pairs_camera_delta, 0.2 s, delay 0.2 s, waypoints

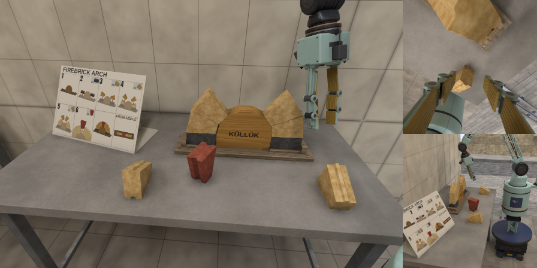R 373 -46 671, 13 96 24, 91 -22 36, 68. Camera 514, 0 -85 -53

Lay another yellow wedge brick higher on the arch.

position x=+9 y=+35 z=-19 rotation rx=-2.1 ry=+8.3 rz=+5.5
